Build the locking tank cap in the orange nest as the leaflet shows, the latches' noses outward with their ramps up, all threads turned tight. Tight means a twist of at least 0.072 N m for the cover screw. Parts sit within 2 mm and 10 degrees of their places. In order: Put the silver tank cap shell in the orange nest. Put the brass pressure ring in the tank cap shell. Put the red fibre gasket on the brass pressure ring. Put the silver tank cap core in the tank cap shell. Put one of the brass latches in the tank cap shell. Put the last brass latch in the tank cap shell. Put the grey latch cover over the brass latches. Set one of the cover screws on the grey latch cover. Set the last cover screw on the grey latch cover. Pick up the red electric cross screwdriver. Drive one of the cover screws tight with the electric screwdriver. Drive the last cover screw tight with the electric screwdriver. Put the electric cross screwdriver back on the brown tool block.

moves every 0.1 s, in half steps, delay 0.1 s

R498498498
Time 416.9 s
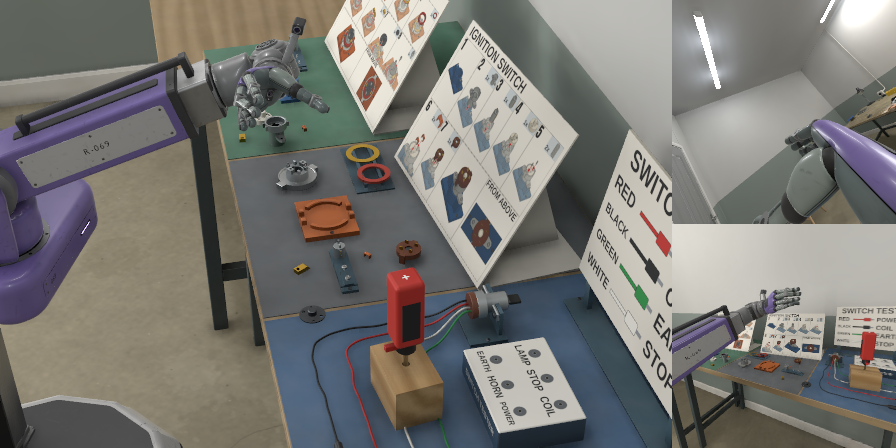C536 R475696598557501418424464446093t515490622i521603619m504605623r487605619l472601598e443717650

B495498500
B483493500
B468487500
R490496497 B458483500
B456482500
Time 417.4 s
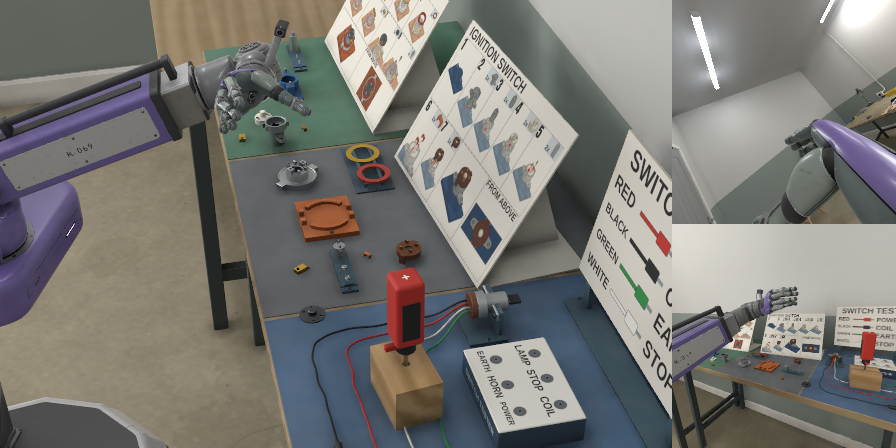C536 R463696595557501418424464447093t515490622i521603619m504605623r487605619l472601598e430717647

B462484500
B474489500
hold
hold
hold
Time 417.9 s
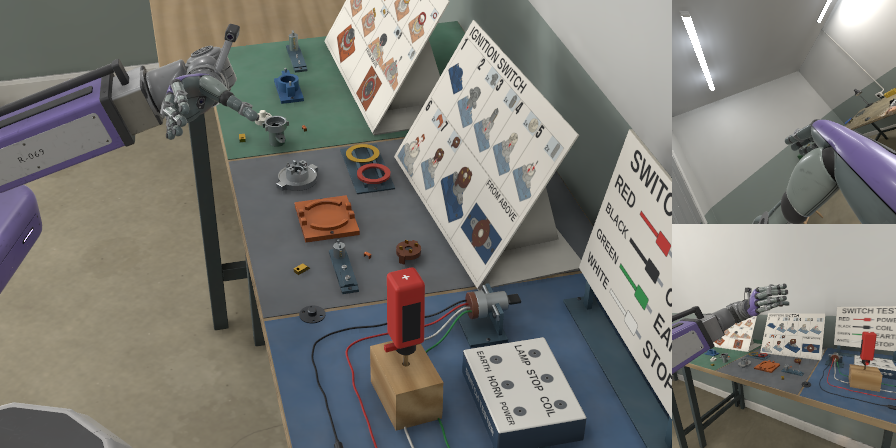C536 R451696593557501418424464446093t515490622i521603619m504605623r487605619l472602598e419717645

hold
hold
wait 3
Ri499500500m500491501r500497501
Ri497500500m500472498r500478503l501490505
Ri495500500m501447483r501450493l503466506
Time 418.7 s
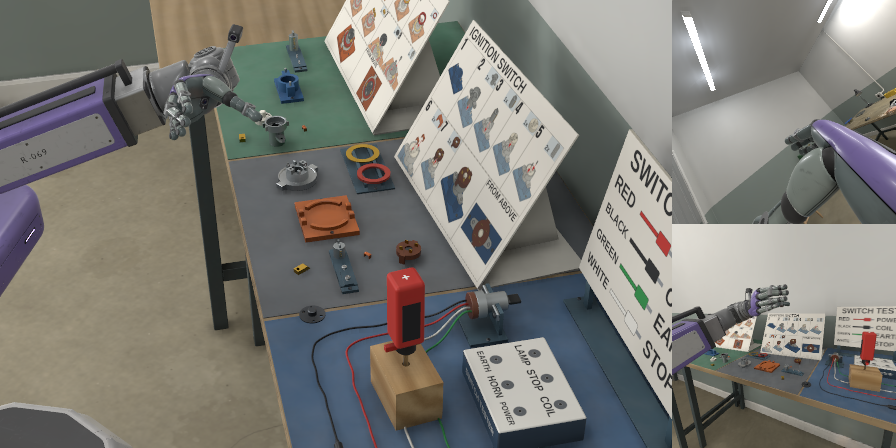C536 R451696593557501418424464446093t515490622i521603619m504600624r487604620l472601599e419717645

Rm502444468r503434467l507442491
Ri497500500m502461467r503451460l508445473
Rr502478468l506464467
Rm501495491r501495485l504487481
Rm500498497
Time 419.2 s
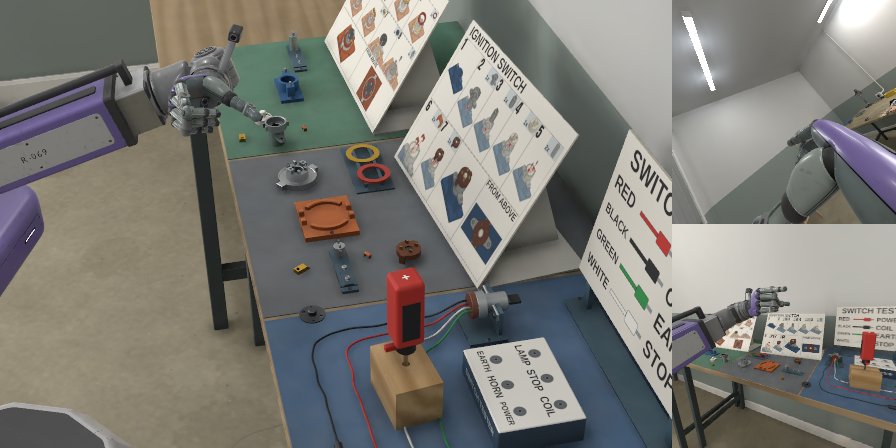C536 R451696593557501418424464446065t515490622i516603619m506538589r490534584l480534577e419717645

R498500500t500503500i500498501r501498495l502499496
R499502506504496502500t500506500i500495502
R502506516510492503500t500509500i500492502
R504514531517488506500t500510500i500490503r500499499
R507520543523484511500t500511500i500490502
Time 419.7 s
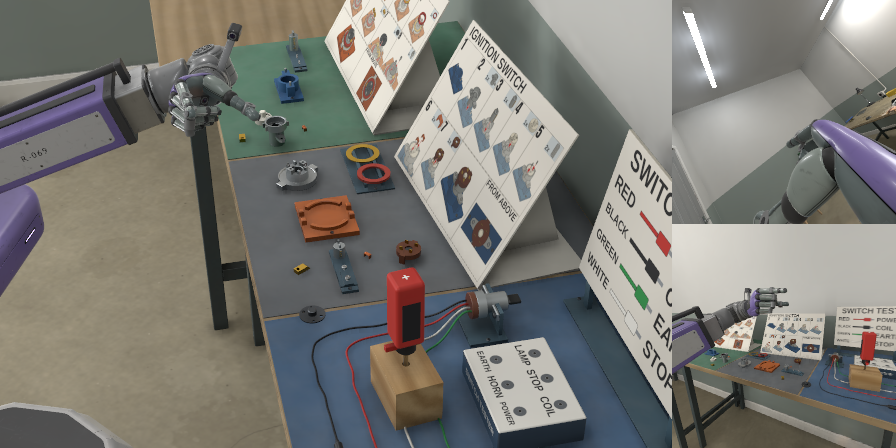C536 R452698595560505420426465442054t515497622i516597621m506536587r492532578l482532571e417716648

R508524553527478513500t500511500
R509526558526476515500t500509500i500493501
R511530560526474517500t500507500i500494501m500500499
R511530560526474517500t500499500i499495501
R511532560526472517500
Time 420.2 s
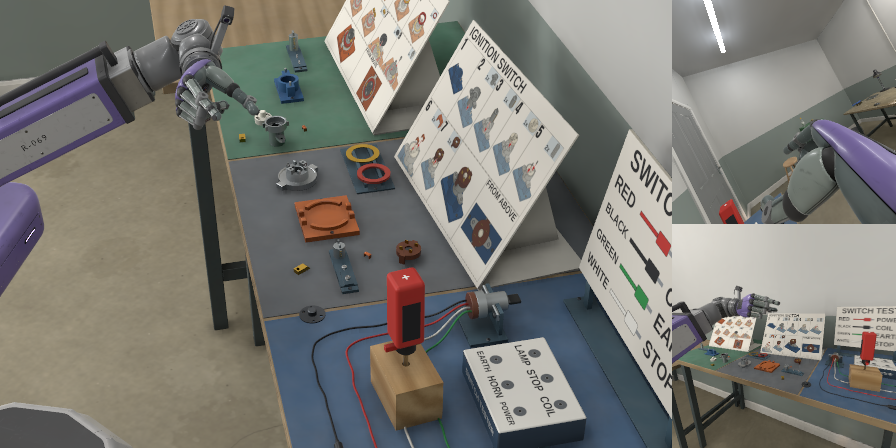C536 R455705610571529436443471423035t515511622i516585623m506536587r491531578l482532571e410711657

R511532560526472519500t500499500
R511532560524472519500t500502500m500500501
R513534560522470521500i500501500
R513534560520468521500t500508499i501491500m500499499r500499498l501500498
R513536560518468520500t500501500i501500500m501500500r500500499l500501500
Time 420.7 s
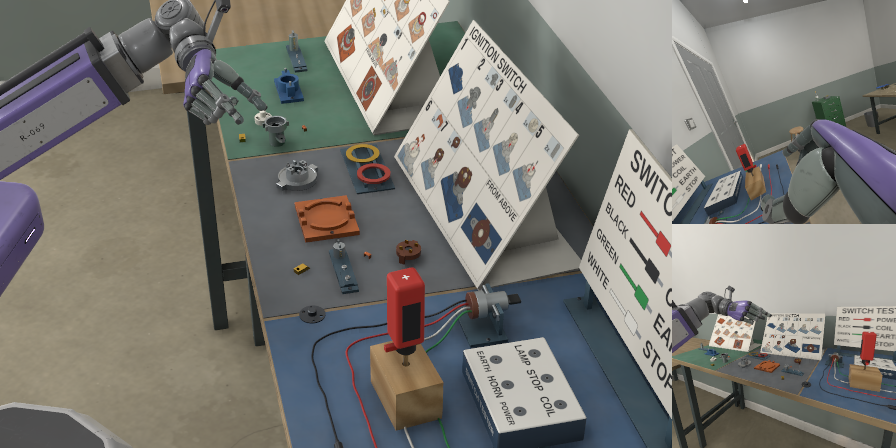C536 R458714625577549459464480409035t515510622i515584623m506536587r491531578l482532571e406708663

R513538560518468520500t500506499i500495500m500500499r500500499l501500499
R515540562515468522500t500497500i499505500m500500501r500500501l500500501
R515538562513468522500
R515540562511466522500
R515542560511466522500
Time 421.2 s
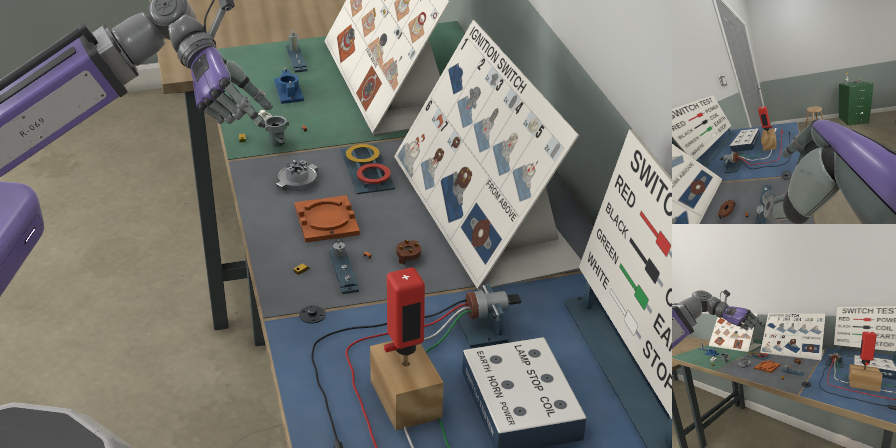C536 R461724641574566486493488401031t515513622i515583623m506536587r492531578l481532570e403707667

R515544562509464521500
R517546562508464521500r500500499
R516550564504464521500
R516552564502464518500
R516554564502462518500
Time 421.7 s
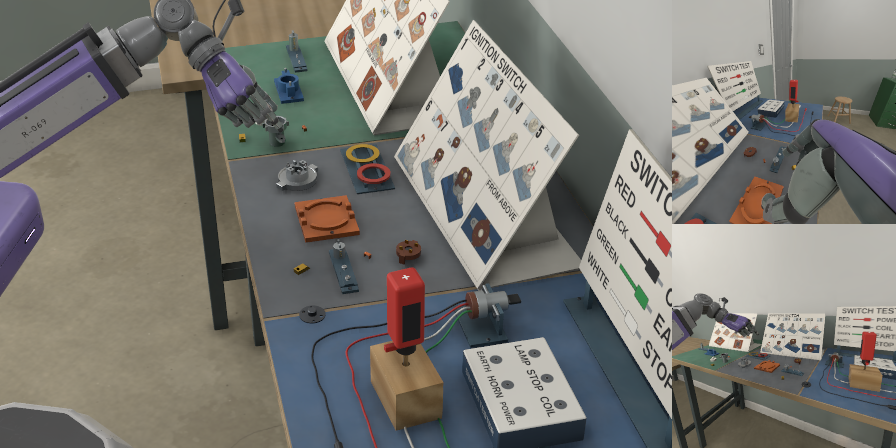C536 R465737660559580513526496404033t515511622i515584623m506536587r492531578l481532571e405711671

R516556564500462518500
R518564565496462518500
R518572567494464515500
R516578564494464515500
R514578552495470511500
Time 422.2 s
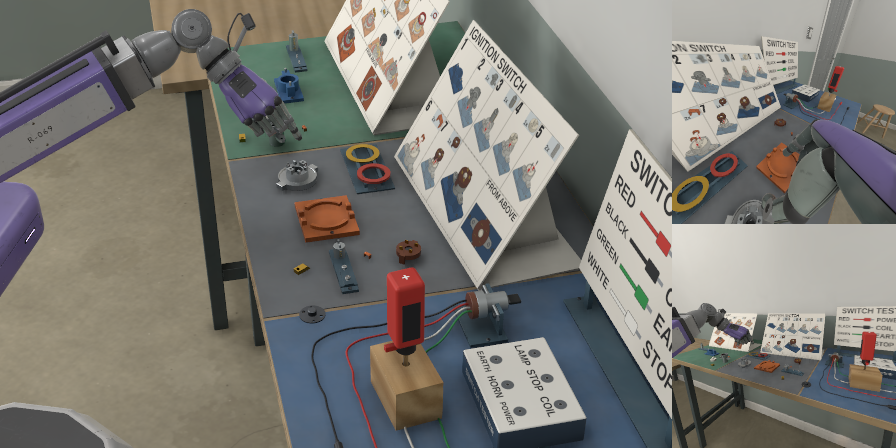C536 R469752676542587525552499415033t515511622i515584623m506536587r492531578l481532571e409718675

R510572535495478507500
R506558519498488504500
R501538508500494502500
hold
R498504498
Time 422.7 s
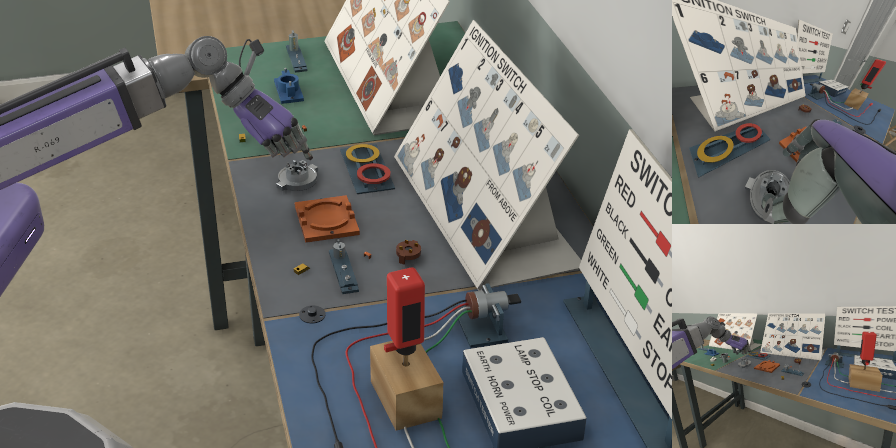C536 R471769685532590528566500425033t515511622i515584623m506536587r492531578l481532571e412729678

hold
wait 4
R498496498
hold
hold
hold
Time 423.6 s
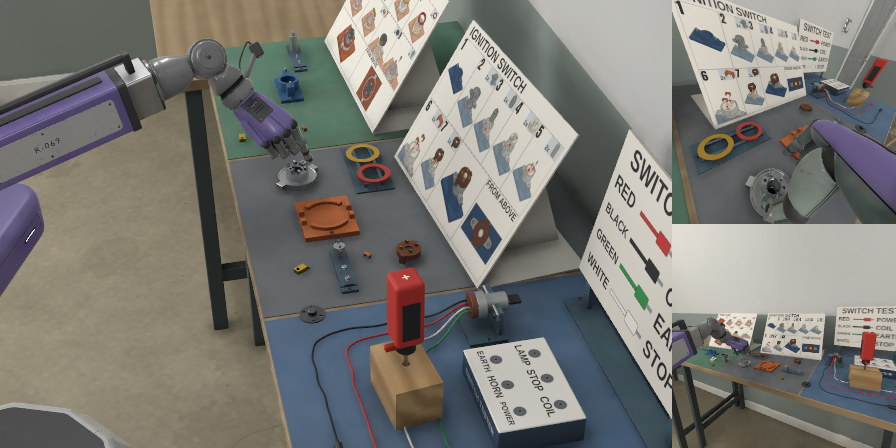C536 R471769685532590528566500425033t515511622i515584623m506536587r492531578l481532571e412729678

R498510498
R500524498
R500540498500502500500
R500546500
R498542500
R498530498
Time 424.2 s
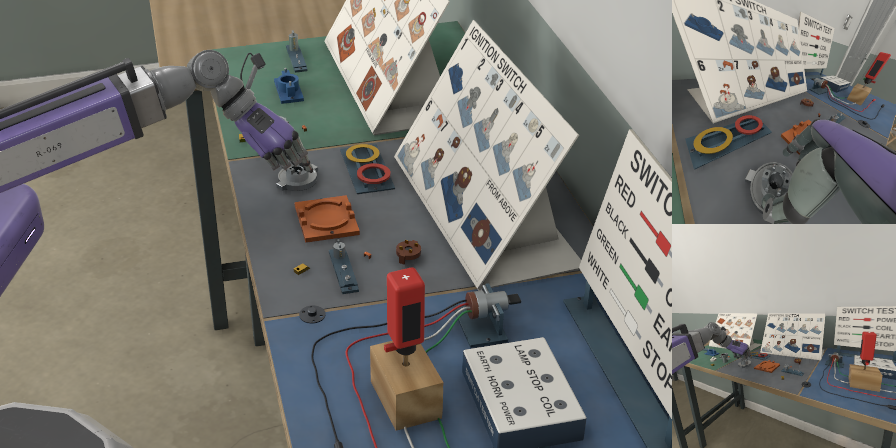C536 R471776685532590528565500424033t515511622i515584623m506536587r492531578l481532571e412735678

R498516498
hold
hold
Rt500501500
Rt500504500i500496500
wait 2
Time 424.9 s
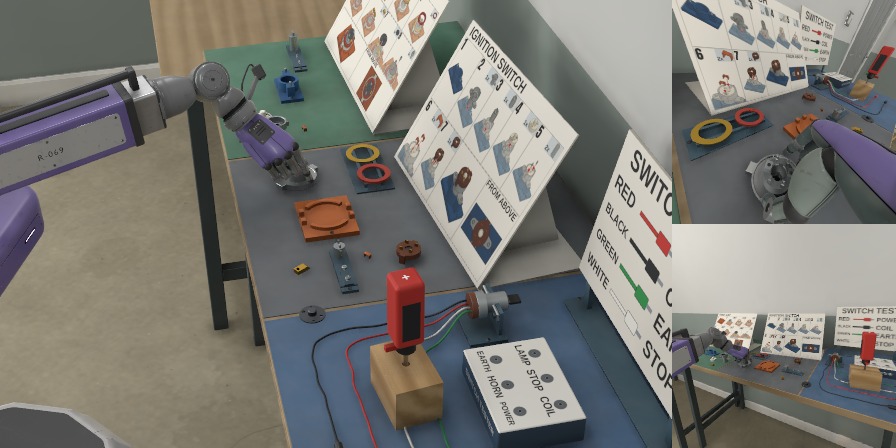C536 R471780685532590528565500424030t515513622i515582623m506536587r492531578l481532571e412738678

Rt500502500i500496500
Ri500495500
Rt500501500i500495500
Rt500502500i500495500
Rt500503500i500495500
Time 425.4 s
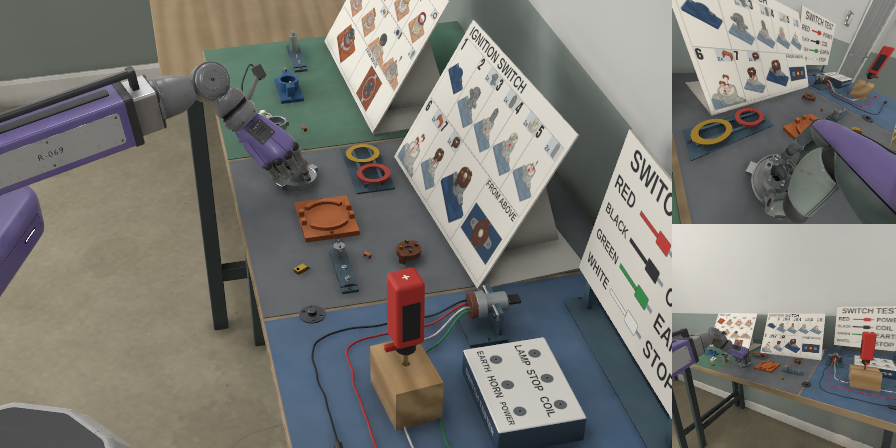C536 R471780685532590528565500424024t515517622i515574623m506536587r492531578l481532571e412738678

Ri500495500
Rt500503500i500499500
Rt500501500i500497500
Rt500507499i501490499m500500498r500500498l501500499
Rt501514497i502483497m500498496r500499496l502499496
Rt501518496i502479496m500498496
Ri502481496m500498496r500499496l502500496
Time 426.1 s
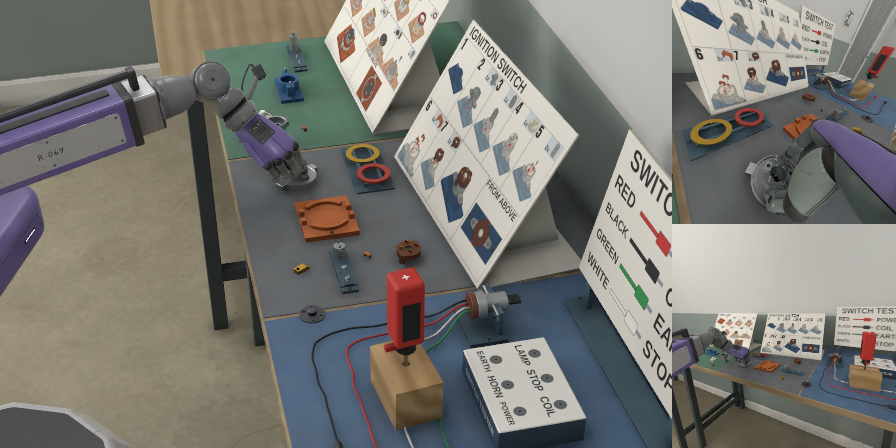C536 R471780685532591528565500424019t515519622i515570623m506535585r492531576l482531568e412738678

Rt501520495i502480496m500498496r500499496l502500496
Rm500498496r500499496l502500496
Ri503480496m500499496r500499496l501499496
Rm500499496r500499496l500499496
R500492498m500499496r500499496
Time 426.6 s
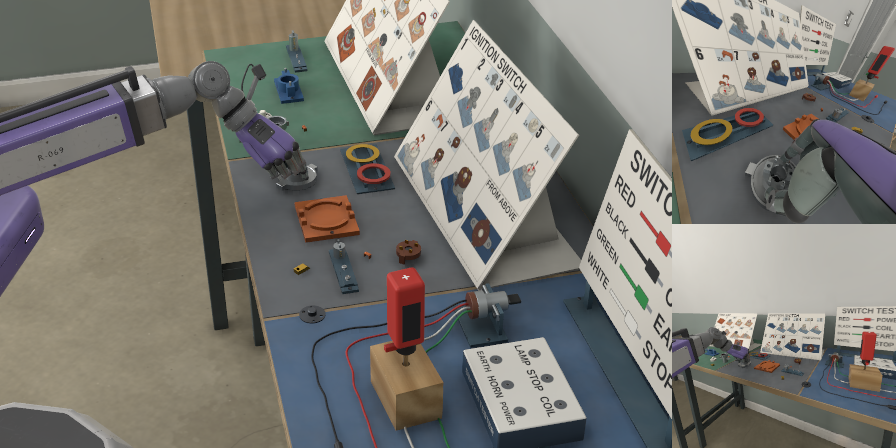C536 R471780685532590528565500424017t515519622i515570623m507533578r492529570l484530561e412738678

R500482496m500499496r500499496l500500497
R504468486500506500500m500499496r500499496
R510452469500516500500
R518450452500526500500t503520495m500500497r500500497l501501499
R524458438500532498500
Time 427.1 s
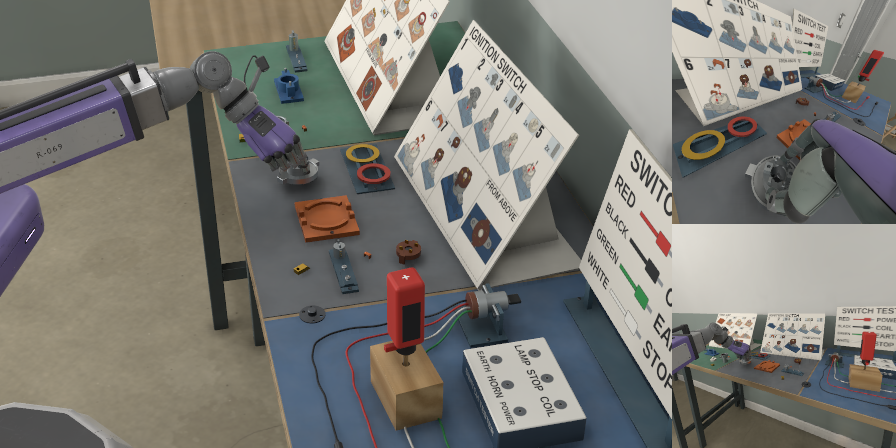C536 R473772680534591525558500418017t514519622i515570623m507532573r492528566l483530558e414732677

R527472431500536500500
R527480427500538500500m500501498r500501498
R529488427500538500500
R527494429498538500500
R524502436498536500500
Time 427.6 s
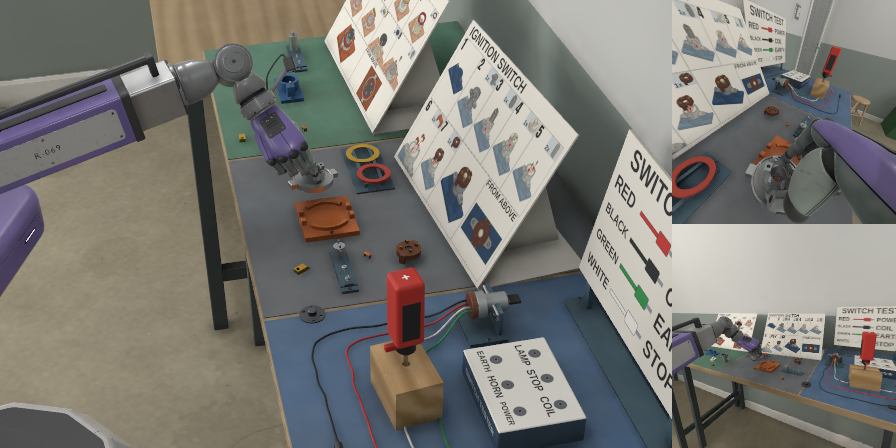C536 R480768664540590515533501406017t515519622i515570623m507533571r492529565l484531557e423729673

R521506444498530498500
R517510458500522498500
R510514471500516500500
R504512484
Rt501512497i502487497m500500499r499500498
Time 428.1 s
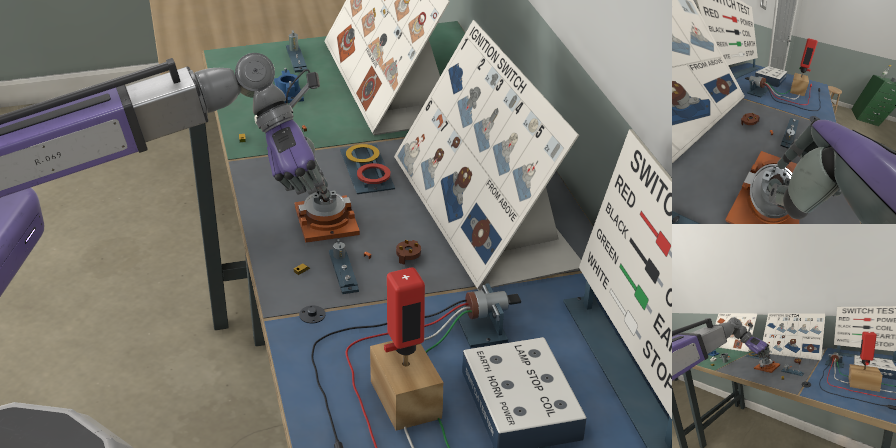C536 R484771653542590505512500401000t517536618i517552620m507533571r493529565l484531557e433731669

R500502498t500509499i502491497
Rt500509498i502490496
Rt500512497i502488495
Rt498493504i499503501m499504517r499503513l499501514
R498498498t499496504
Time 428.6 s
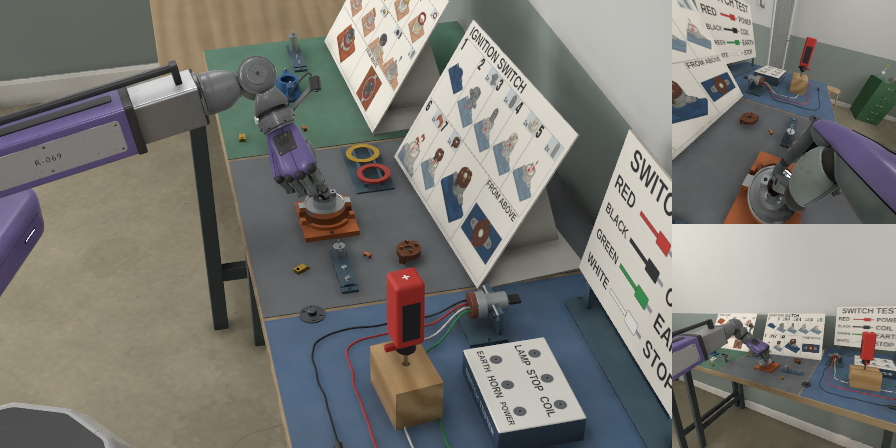C536 R484772653542590505512500401000t516539619i518550620m507533573r492529567l483531559e433732669

R498490498t499500503
R498478498i499505501
R498470500500496500500t500501500i499507502l500501502
R498470498500488500500t500495500i498510502
R498476498500478500500t500491500i498510502
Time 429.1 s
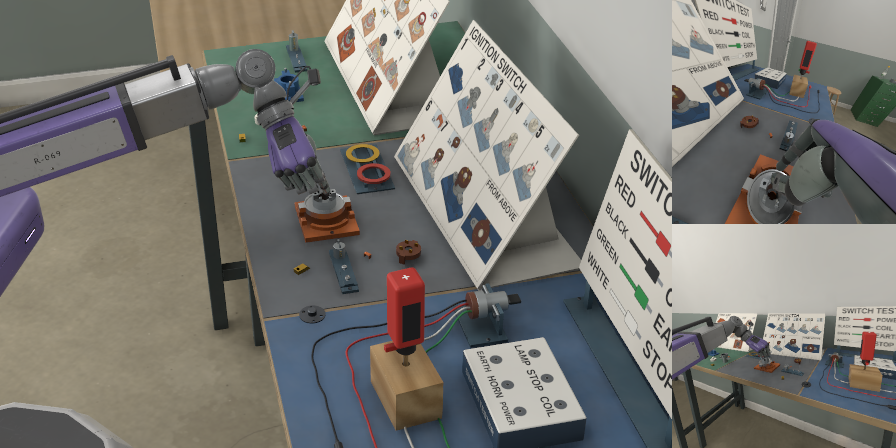C536 R484768653542591506514500401000t515538622i517557621m506537587r491532578l482532570e433729669

R500482498500468498500t500489499i499511501
R500488500500462498500t500488500i499511501
R498490498500458498500t500488500i500511501
R498490498500458498500t500488500i500511500
R498492498502458498500t500489500i500511500
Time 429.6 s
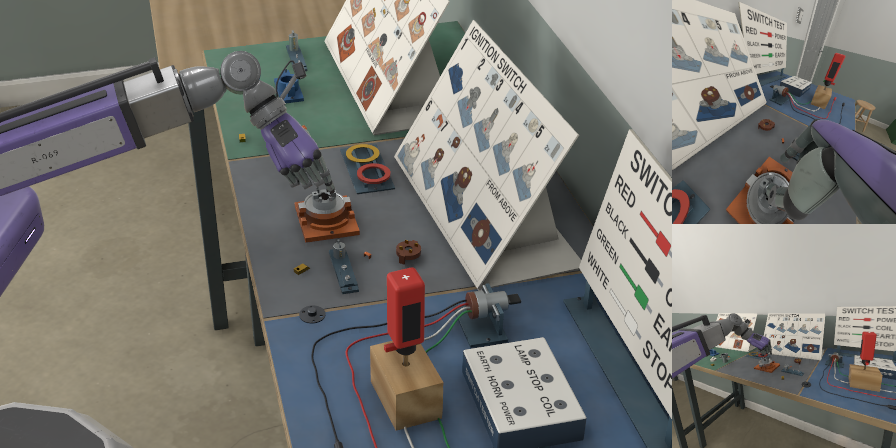C536 R484764653538590519546500411021t515520622i515575623m506537587r491532578l482532570e426726660

R500494498502460498500t500492500
R500496498502458500500
R500496498500458500500i500502500
R500496500498460498500
R500498502498474498500
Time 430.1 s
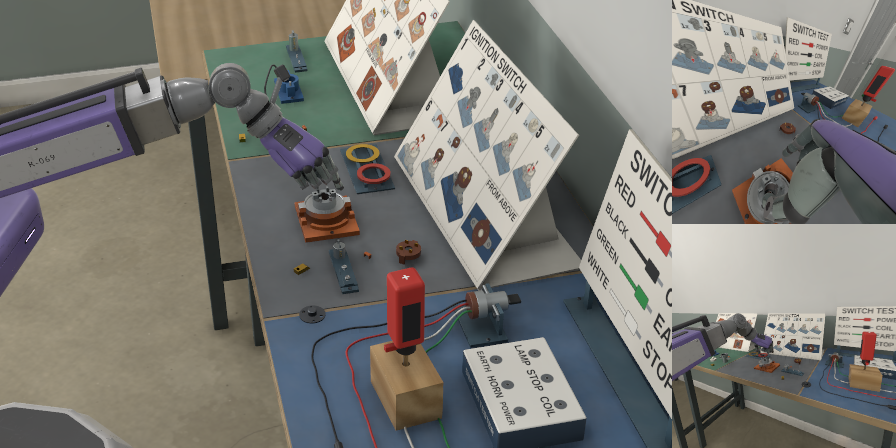C536 R485764654530590531571500430033t515512622i515583623m506537587r491532578l482532570e423725652

hold
R498498500500498500500
hold
hold
R505494495501502494500
R513486490499502488500
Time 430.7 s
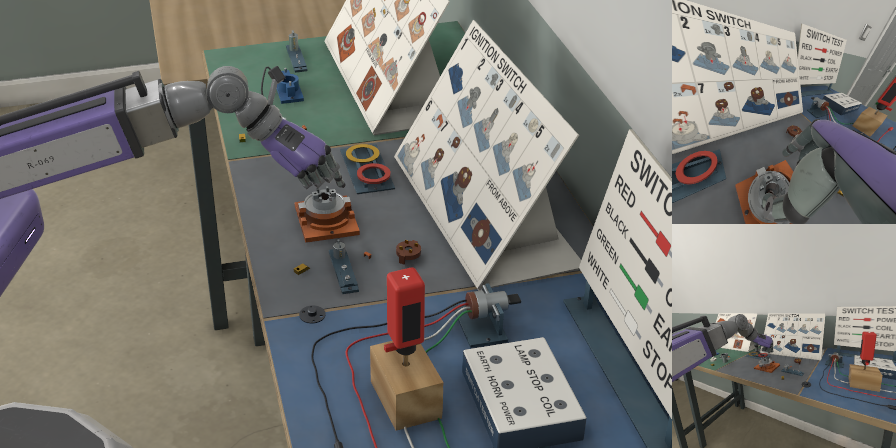C536 R485763654530590532576498436033t515512622i515583623m506537587r491532578l482532570e423726649

R528476481498504480500
R541466475495506471500
R548462470496506465500
R550460468495504459500
R549462466493504457500
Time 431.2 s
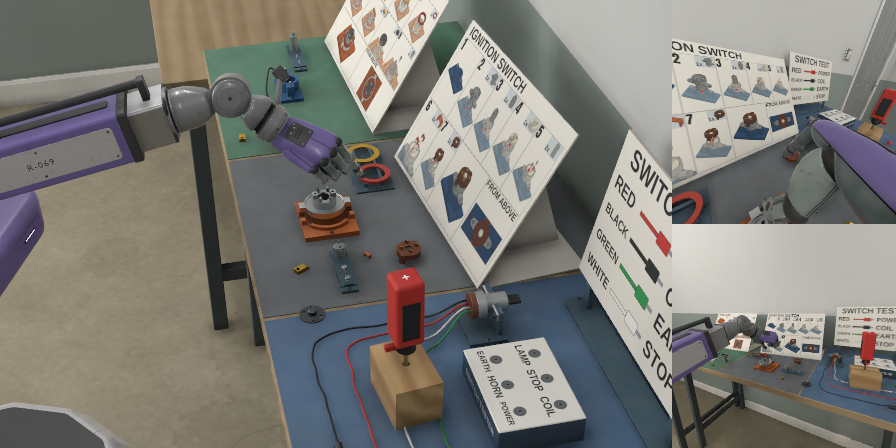C536 R496756648551581528571478433033t515512622i515583623m506537587r491532578l482532570e424728647

R544464469493502457500
R539468475493500457500
R535470480491496457500
R529474489491490459500
R524474499491486461500
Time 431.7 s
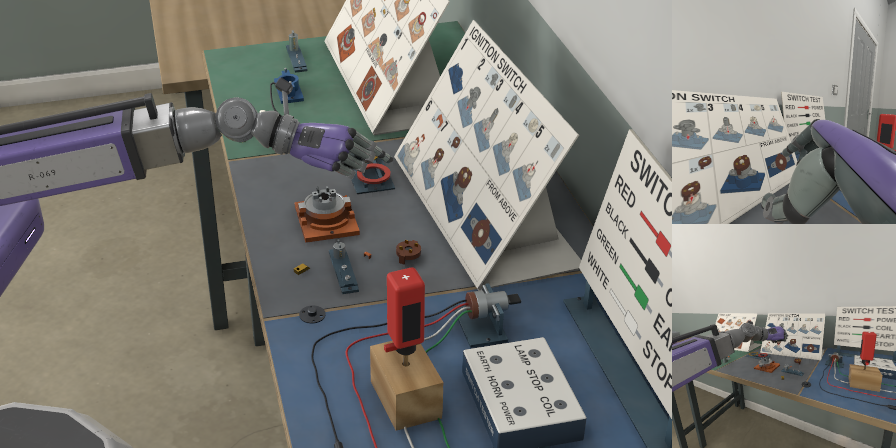C536 R507747643575561525560451437033t515512622i515583623m506537587r491532578l482532570e426736643

R518478514490480465500
R513480526489474471500
R508486535489468476500
R503486541488464482500
R497492544489464489500
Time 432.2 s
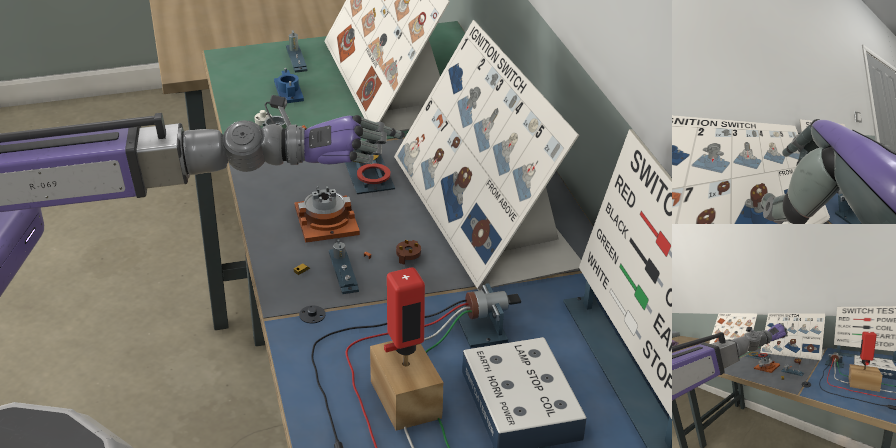C536 R510743649581546536558433454033t515512622i515583623m506537587r491532578l482532570e428742640

R493498541490466497500
R489506539491468505500
R485510538489466511500
R481514536486464514500
R478518530485466520500
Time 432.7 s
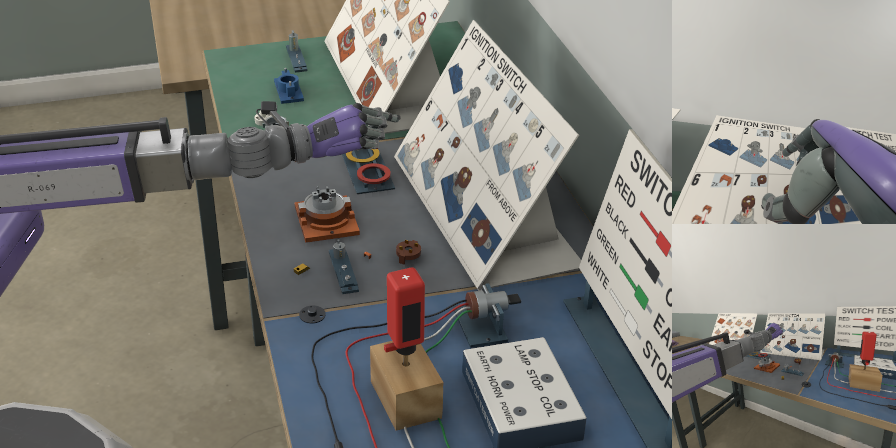C536 R507745662565552554570431481033t515512622i515583623m506537587r491532578l482532570e431741635

R475522521485470526500
R474522511486476531500
R473524503486480533500
R472524495484482534500
R469526488483484536500
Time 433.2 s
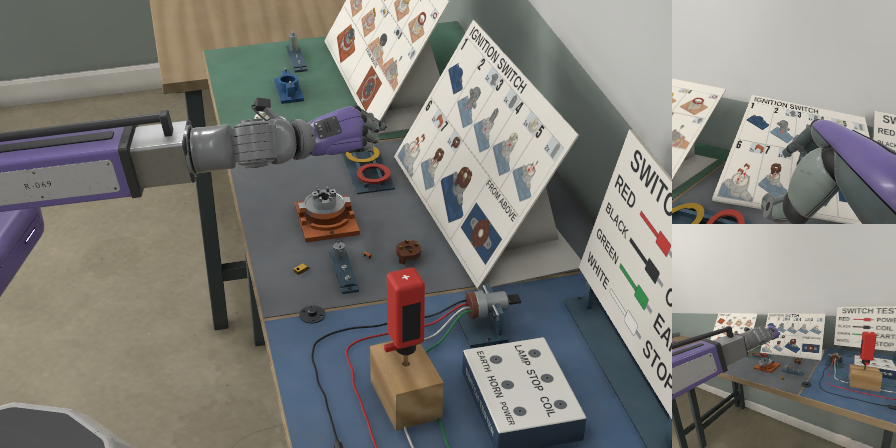C536 R500752665538573557587451505033t515512622i515583623m506537587r491532578l482532570e434734632

R468528482485488537500
R464528478485490538500
R463530475485492538500
R461532475485494538500
R461532475487496537500
